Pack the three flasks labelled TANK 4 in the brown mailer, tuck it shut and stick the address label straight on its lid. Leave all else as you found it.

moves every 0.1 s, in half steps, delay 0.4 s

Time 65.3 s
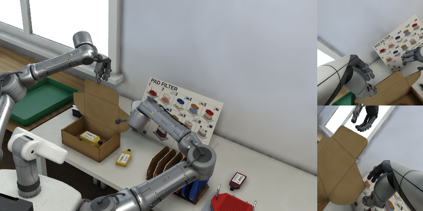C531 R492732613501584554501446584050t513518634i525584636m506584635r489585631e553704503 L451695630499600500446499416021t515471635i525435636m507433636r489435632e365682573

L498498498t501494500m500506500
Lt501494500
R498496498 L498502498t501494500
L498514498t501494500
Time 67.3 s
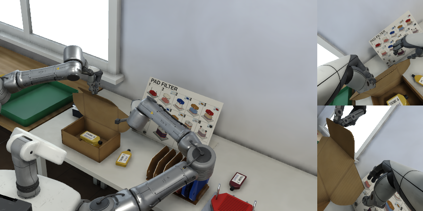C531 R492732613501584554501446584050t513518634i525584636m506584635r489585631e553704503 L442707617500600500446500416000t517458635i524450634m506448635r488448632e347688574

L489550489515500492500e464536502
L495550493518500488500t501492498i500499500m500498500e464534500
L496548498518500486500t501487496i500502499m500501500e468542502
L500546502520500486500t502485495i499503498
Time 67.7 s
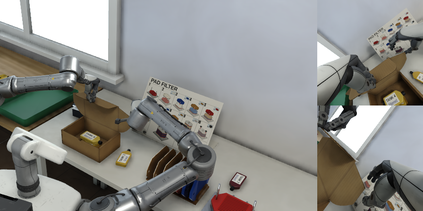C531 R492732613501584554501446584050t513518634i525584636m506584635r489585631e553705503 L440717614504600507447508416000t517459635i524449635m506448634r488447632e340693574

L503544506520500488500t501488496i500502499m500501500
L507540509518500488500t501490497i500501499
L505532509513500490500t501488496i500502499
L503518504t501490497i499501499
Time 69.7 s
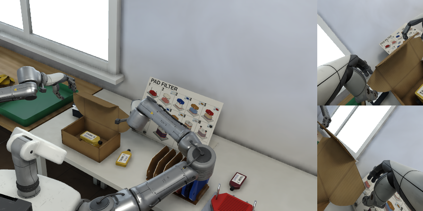C531 R491732613501584554501446584050t513518634i525584636m506584635r489585631e553705502 L404723642534590528433544441050t513482634i525416635m507416636r488416632e302706559

L557530545507522493500
L549520526506514497500
L533510514504508498500
L516502504502504498500
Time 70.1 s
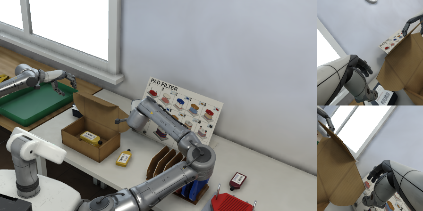C531 R491732614501584554501446584050t513518634i525584636m506584635r489585631e553705503 L409730659546585524425552458049t513482634i525416635m506416635r488416632e313715568

hold
L500498498
hold
hold
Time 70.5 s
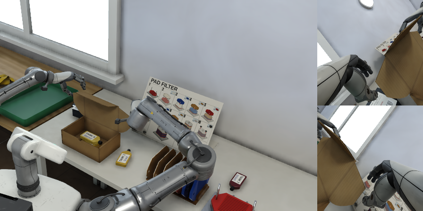C531 R491732613501584554501446584050t513518634i525584636m506584635r489585631e553704502 L415732662549584523424554464049t513482634i525416635m506416635r488416632e321720573

hold
hold
R502500496 L500496496
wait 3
R482496498502500500500 L506498481500500498500
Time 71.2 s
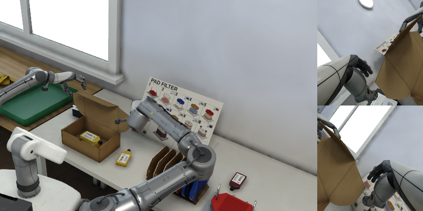C531 R492732613501584554501446584050t513518634i525584636m506584635r489585631e554705502 L415732662549584523424554464049t513482634i525416635m506416635r488416632e321720573

R466496496506500501500 L512498467503500494500
R463496489508500499500 L507498461503500494500e475498487
R468498484506502499500 L501496462503498494500
R466496484500510500500 L505494462500490500500
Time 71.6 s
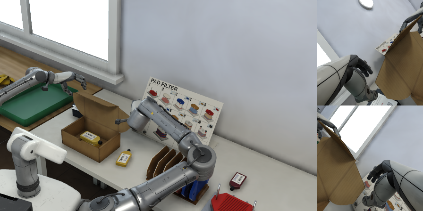C531 R491732613500584555501445584050t513518634i525584636m506584635r489585631e553705503 L416732661549584523424555464049t513482634i525416635m506416635r488416632e320720572

R463492489494518501500t501504500 L511494463495482505500
R462490497486524502500t501507500 L516490464491476511500t501494500
R469492502479528504500 L518492470488472517500
R475492505477530505500t501507499 L519492478488470519500t501494499
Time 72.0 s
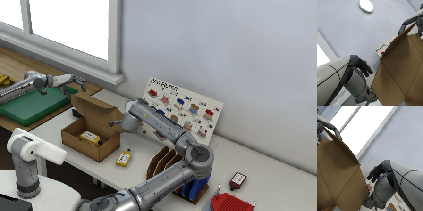C531 R484731611503582557503443582055t512513634i525584636m506584635r489585631e551705506 L416732654550582527427557463054t512486634i525416635m506416635r488416632e313717568

R481492504477532505500t501503499i500503500m500503500r500502500 L518490484486470516500t500498499i500497500m500497500r500497500
R486492502479530506500t500498499i500506500m500506500r500506500 L516490486486472514500t500503499i500494500m500494500r500493500
R488494501481526506500t499491500i500511500m500509500r500509500 L512492487486474514500t499509500i500491501m500491500r500490500
R490496501483520504500t498486500i500514499m500511500r500511500 L509492491490478513500t498513500i500488500m500489500r500489500
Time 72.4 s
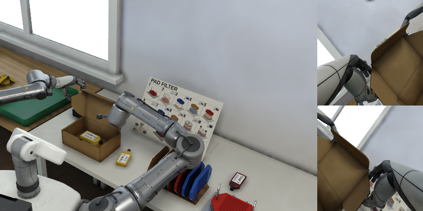C531 R477730611510590543523456587049t513518634i525584636m506584635r489585631e541701517 L419731648534590528431544443050t513482634i525416635m506416635r488416632e313709567

R492498499487516505500t498485500i500511499m500510500r500509500 L507494493493484509500t498514500i500490500m500491500r500491500
R496500498487516505500t498487499i500505500 L505500495491484509500t498512500i500494500m500494500
R500504496485516506500 L500502496487484510500t499507499
R498504498487512506500 L502502496489488511500
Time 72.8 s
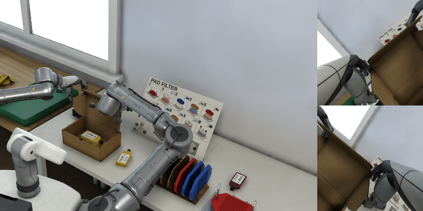C531 R475730611513594530538467587067t512510634i525594636m506592635r489594631e532697524 L420730646522594524438533429067t512491634i525407636m506407636r488406632e318705569

R498504500491504505500t500499500i500499500 L505502495491496509500e523488509
R498502498496500503500 L505500495t500499500
Rt500502501 Lt500497501
Rt500503501 Lt501496501
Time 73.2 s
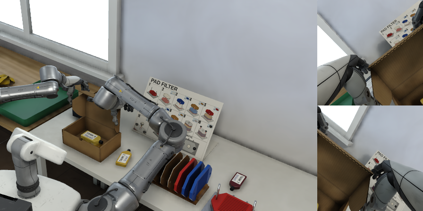C531 R475731611511597520548477585085t510498633i525599635m506599635r489599631e527696527 L420731646514597519443523421085t510502633i525401636m506402636r488401632e323703571

Rt501504501 Lt501495501
Rt501504501
R498498500t501504500 L505498495t501495501
R488498501502490498500t501504500 L510498485502508498500
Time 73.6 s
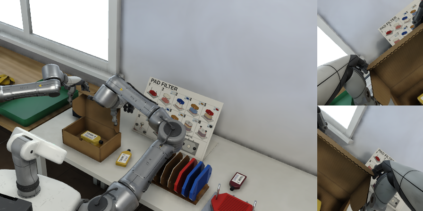C531 R474732611510598518548480585084t510499633i525599635m506599635r489599631e527696527 L420732645512598516443520421084t510501633i525401636m506402636r488401632e324701571

R476500501506480497500t500499500i500498500m500498500r500498500 L515500474504518497500t500498500m500502500r500501500
R466504496510476497500i500495500m500495500r500495500 L512504465507524493500t500501500i500504500m500505500r500504500
R463506487513474495500i500495500 L507506459509524491500t500501500
R464510478519476494500i500495500m500495500r500495500 L497510455514522486500m500505500r500504500
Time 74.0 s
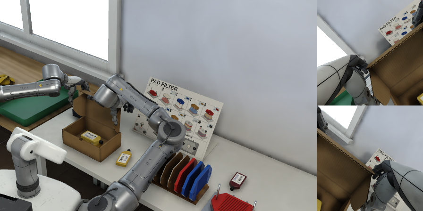C531 R473731611510598518545479587080t511502634i525599635m506599635r489599631e527696527 L421731644513598517441521422080t511498634i525401636m506401636r488401632e324701571

R467516470525480493500t500504500i500501500m500501500r500496500 L489514456519520480500i500504500r500503500
R472522464529490491500 L483522458519512476500t500499500i500499500m500500499r500504500
R476524465531496492500t500505500i500501500m500502500r500497500 L483524462519504474500t500498500i500499500m500499500r500504500
R478528467533500492500i500498500 L484528466521500472500t500497500i500499500m500499500r500504500
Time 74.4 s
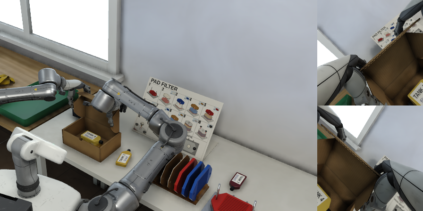C531 R466733610509595529528469591079t510499634i525594635m506594635r489594631e529698526 L423733637522595521430531435077t511498634i525404636m506406636r488405632e316705568

R482530470533500492500m500499500 L486530468523500473500
R485532472533502492500 L483532472521500472500m500501500
R491532473533502492500 L483532478521502472500i500501500
R495530473531502494500e480504516 L484530484519500474500t500499500m500501500r500497500
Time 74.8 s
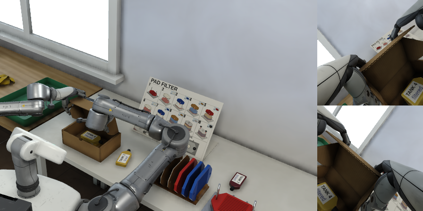C531 R460738603514583554520445581076t511503634i525595635m506595635r489590631e531700526 L420738629542584536436555447075t511497634i525404636m506407635r488410632e303719562

R497528475527500493500e448428514 L483528490517500478500i500502500m500501500
R504518480519500494500e433394508 L482520496512500483500m500501500
R512508487513502495500e441416503 L484512500509498489500t500498500
R513502492e468458500 L494506501505498495500i500501500
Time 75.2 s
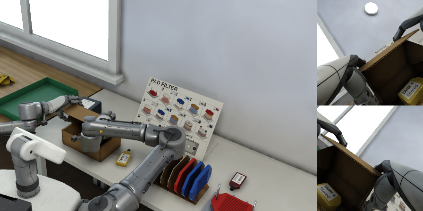C531 R458743599517570570517428568074t511504634i525594635m506595635r489590631e528704529 L417743625555570546446571456074t511496634i525405636m506407635r488410632e297743555

Lm500501500r500505500
Rt500503500i500497500m500498500r500499500 Lt500499500
Rr500498500 Lm500501500
Lm500501500
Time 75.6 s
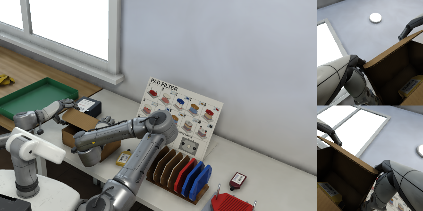C531 R459746596519561577514421559074t511504634i525594635m506595635r489590631e517687529 L414746625560562551452579461071t511495634i525406636m506408635r488408632e297757550

hold
hold
hold
R512474487498508502500e487462488
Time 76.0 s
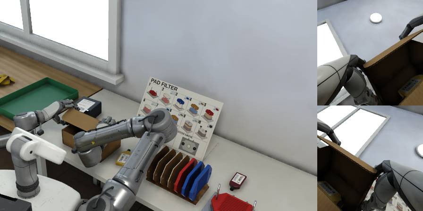C531 R459746596519562576515421560070t511506634i525592635m506593635r489588631e517686529 L414746625560562551452579461070t511494634i525406636m506410635r488413632e297758550

R519450474494514501500t500502500m500498500r500498500e479424473
R503426458492514501500t501506500m500495500r500496500e474414465
R478416449492510503500t501509500e461408459
R455414452492508503500t501506500m500495500e450418464
R437424468492508503500t501505500m500495500e446442481
R421452504494506501500t500501500i500499500m501500500
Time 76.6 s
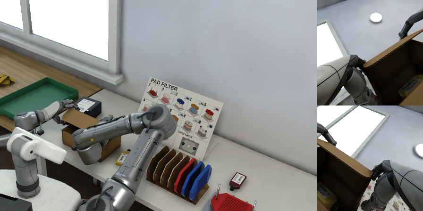C531 R461737592524564573520424561067t512508634i525591635m506591635r489586631e514674525 L414746625560562551452579461070t511494634i525406636m506410635r488413632e297757550

R413482538496504502500t500502500i500497500m500501500
R411500556496504502500i500498500m500499500 Lt500498500i500502500m500501500r500501500
R418508559t500503500i500495500
R443524554i500495500m500497500
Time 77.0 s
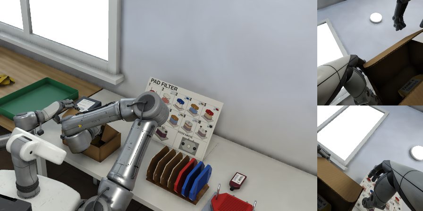C531 R451723585526569568525427564057t513515634i525591635m506585635r489584631e501661521 L414746625560562551452579460070t511494634i525406636m506410635r488413632e297757550

R472540549500500502500t500501500i500499500m500499500 Lm500501500
R495550540t500502500i500499500m500499500 Lt500498500m500498500r500494500
R505552529t500500501i500499500 L498496500t500499500i500499500m500495500r500492500
R506550515502498500500t500501500 L483488510t500501500
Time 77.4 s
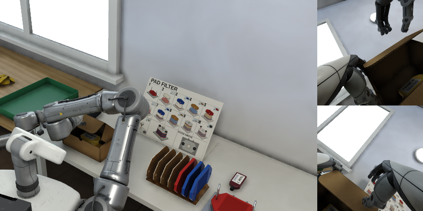C531 R433724597528571565527429565053t513517634i525588635m507585635r489584631e485666529 L414746625560562551452579460068t512493634i525407635m506410635r488413632e297757550

R505550507t500499500i500498500 L467482526500496500500t500498500i501500500m500503500r500503499
R500548498t500498500e480522514 L472492547496486503500t501495500i500501500m500508500r500509499
R499550492i500498500e469512508 L488512565491476507500t501491500i500501500m500512500r500512500
R497546490e469512508 L503524573491470507500t502489500i499500500m500511500r500511500
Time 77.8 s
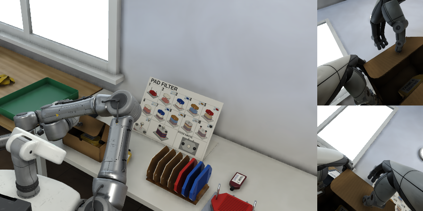C531 R431735605527571565527430566049t513519634i525585635m507584635r489584631e482674535 L413746625560562551452579460068t512491634i525407635m506407635r488407632e296756550

R499542490t499496500i500499500m500502500r500502500e473512509 L509530572491466509500t502489500i500499500m500511500r500511500
R499530492494500503500i500500501m500503500r500503500e487508505 L510530566491468509500t502490500m500505500r500505500
R499518494485500506500m500503500 L509524558493472507500t501491500m500506500r500505500
R497506494475500509500t500498500m500501500 L509518543495478505500t500501500i500503500m500501500r500497500
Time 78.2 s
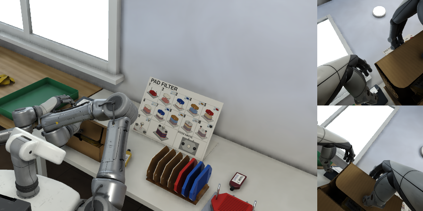C531 R431745604527571565527429565051t513518634i525585635m507584635r489584631e477677537 L408746637552566555455575452058t513486634i525407635m506416636r488416631e300754554

R497498494468500512500i500499500 L507512529496484503500t499502500i500504500m500502500r500499500
R495502491466500514500t500501500i500498499m500499500 L505506513t500500501i500503500m500502500r500502500
R493510489468500514500 L502500502500496502500t501496500i500504500
R493522489474500511500i500497499 Li500507500
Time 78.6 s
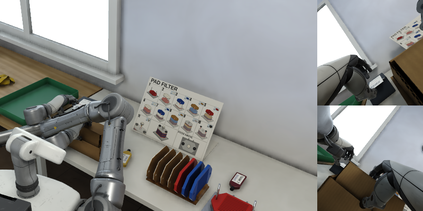C531 R430751603524578558530437572057t513514634i525588636m507587635r489587631e478677537 L409753652535572560464569438042t515474634i525407635m506425636r488425631e310757561

R493532489483498508500t500501500i500497500m500498500 Lt501497500i500510500
R495538489489498505500i500497500 Li500511500
R495534489m500497500 Lt500499500i500511500
R499520492i499500500m500496500 Lt500498500i500500499
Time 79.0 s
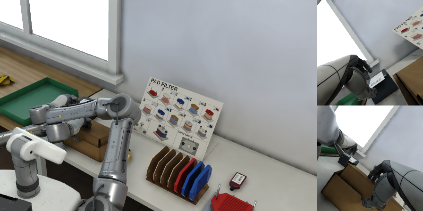C531 R428753601517590541535456583057t513515634i525587635m507588635r489587631e484678537 L409754654532573560466568435038t515474635i525411635m506427636r488426631e312757562

R500502496i500501500 Lt500497500i500498500
R502478498498500502500m500494499 Lt500500499i500503500
R508450499496498502500t500502500i500498500m500496499r500498500 Lt500501500
R530432500492488501500t500503500m500497500r500497500
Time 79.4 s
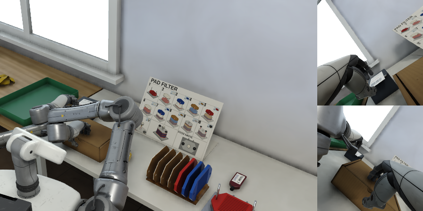C531 R427760599515592535535462585056t513515634i525586635m506589635r489587631e484682538 L409754654532573560466568435030t515472634i525424635m506427636r488427631e312757562

R553434498486478502500i500499500m500500501
R570448500482472502500i500499500m500499500
R574464503480468502500
R572472505479468504500
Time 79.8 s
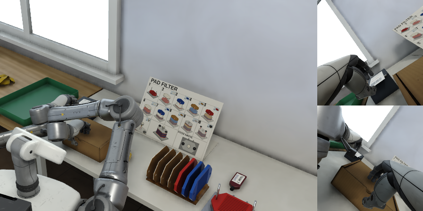C531 R429752599513593533532464588052t513516634i525585635m506585635r489585631e490677535 L409754654532573560466568435028t515471634i525427635m506427636r488427631e312757562

R572472505479468504500
R572472503479468504500
R572472503480470502500
R570474502482472502500
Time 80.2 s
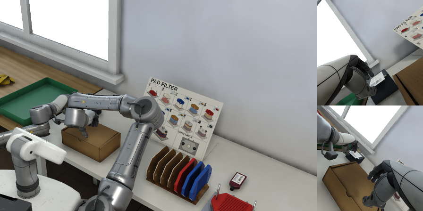C531 R442744599507597523514476596050t513518634i525584635m506584635r489584631e512675526 L410754654532573560466568435028t515471634i525427635m506427636r488427631e312757562

R562476502484472502500
R548484502486478502500
R532488500490486501500
R516494498
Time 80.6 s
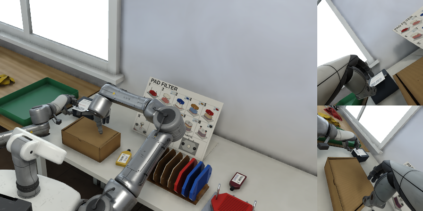C531 R456739600502600509492491599050t513518634i525584635m506584635r489584631e529680518 L409754654532573560466568435028t515471634i525427635m506427636r488427631e312757562

hold
R500498498500500500500
L500498498
hold
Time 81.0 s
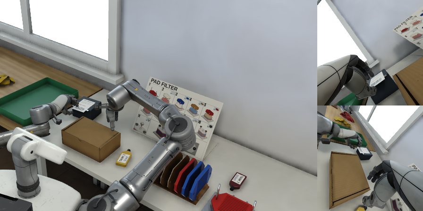C531 R465736600500600500479500598050t513518634i525584635m506584635r489584631e534684515 L410754654532573560466568435028t515471634i525427635m506427636r488427631e312757562

L502502500
L507516511
L513530522
L516528530500498500500
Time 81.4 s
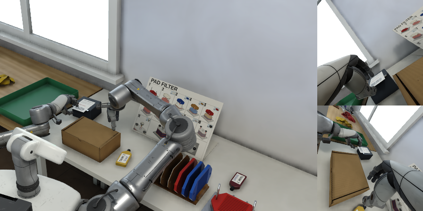C531 R465736600500600500479500598050t513518634i525584635m506584635r489584631e534684515 L409754654532573560466568435028t515471634i525427635m506427636r488427631e312757562

L518518534t500498500i500501500m500502500r500502500
L518504532t501495500i500505500m500505500r500505500
L515498526t501495500m500505500e526494515
L508494513t501495500i500505500m500506500r500505500
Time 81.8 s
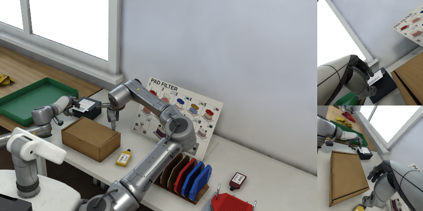C531 R465736600500600500479500598050t513518634i525584635m506584635r489584631e534684515 L412760660531573560466568435028t515471634i525427635m506427636r488427631e316761563

L502490504t501495500i500505500m500506500r500505500
L498490498t501496500i500505500m500506500r500505500
L498488498t501496500i500505500m500506500r500505500
Lt501496500i500505500m500506500r500505500
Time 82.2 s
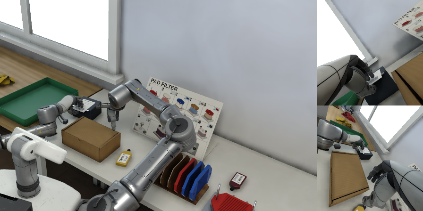C531 R465736600500600500479500598050t513518634i525584635m506584635r489584631e534684515 L415760665531573560466568435018t516466634i525432635m506433636r488432631e321760566

Lt501496500i500505500m500506500r500505500
Lt501496500i500505500m500505500r500505500
Lt501495500i500506500m500501499r500505500
Lt500494498i499503499m500503498r500506500
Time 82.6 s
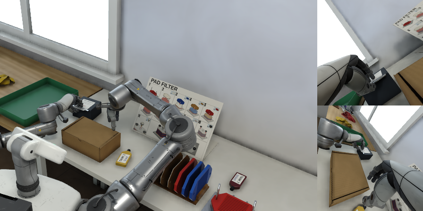C531 R465736600500600500479500598050t513518634i525584635m506584635r489584631e534684515 L414758665531573560466568435006t517461634i525438636m506440636r488438631e321759566

Lt501488495i499505497m500505497
Lt501484493i498508495m500507497
L502496498t501485494r500504498
L502478498t501485495
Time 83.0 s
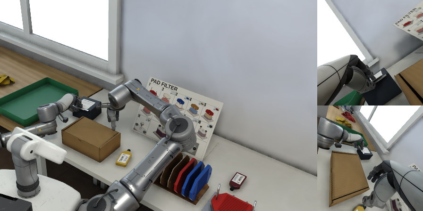C531 R465736600500600500479500598050t513518634i525584635m506584635r489584631e534684515 L414758665531573561466568435000t517458635i525442636m506442636r488445632e321759566

L504456502t501486495m499507497
L504434502t501486495
L504422498502496498500t500488496
L505410495504494498500t500488495i498508497
